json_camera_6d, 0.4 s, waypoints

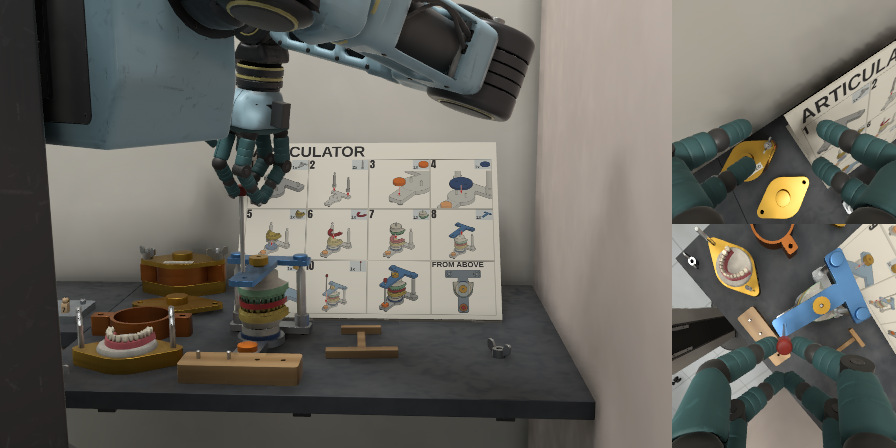R -111 -44 1095, -11 96 28, 67 -14 73, 8, tips 19 -11 130, 19 13 130, -19 5 130, -19 -5 130. L -169 -137 1408, 32 67 67, 78 21 -59, 49, tips 18 33 116, 19 -33 116, -19 -32 116, -19 32 116. Base. Camera 398, -1 -98 -19
{"right": {"position": [-0.111, -0.044, 1.095], "rotation": [-0.739, -0.262, 0.620, 0.665, -0.139, 0.734], "gripper": 0.008, "thumb": [0.019, -0.011, 0.130], "index": [0.019, 0.013, 0.130], "middle": [-0.019, 0.005, 0.130], "ring": [-0.019, -0.005, 0.130]}, "left": {"position": [-0.169, -0.137, 1.408], "rotation": [0.538, -0.710, 0.454, 0.779, 0.213, -0.590], "gripper": 0.049, "thumb": [0.018, 0.033, 0.116], "index": [0.019, -0.033, 0.116], "middle": [-0.019, -0.032, 0.116], "ring": [-0.019, 0.032, 0.116]}, "base": [0.000, 0.000, 0.000]}

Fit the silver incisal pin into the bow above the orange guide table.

{"right": {"position": [-0.112, -0.032, 1.096], "rotation": [-0.739, -0.262, 0.620, 0.665, -0.142, 0.733], "gripper": 0.000, "thumb": [0.019, -0.001, 0.125], "index": [0.019, -0.005, 0.122], "middle": [-0.019, -0.011, 0.121], "ring": [-0.019, 0.012, 0.121]}, "left": {"position": [-0.169, -0.137, 1.408], "rotation": [0.538, -0.710, 0.454, 0.779, 0.213, -0.590], "gripper": 0.049, "thumb": [0.019, 0.032, 0.116], "index": [0.019, -0.033, 0.116], "middle": [-0.019, -0.032, 0.116], "ring": [-0.019, 0.032, 0.117]}, "base": [0.000, 0.000, 0.000]}
